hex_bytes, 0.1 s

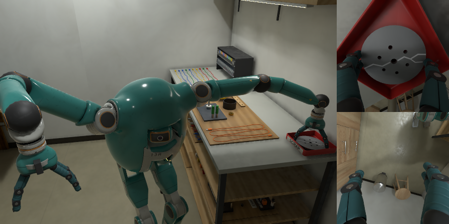R -332 489 504, 0 100 0, 86 0 52, 126, tips 0 -75 146, 12 74 147, -12 74 147. L 736 761 1133, 0 100 -1, 80 -1 -60, 126, tips 0 78 144, 12 -73 146, -12 -72 145. Base. Camera 785, -1 45 89, 100 2 0

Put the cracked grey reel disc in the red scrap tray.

80080080080080080000080080080080080080080080080080780081E80080E80E0FC800800800800800800800800800800800800
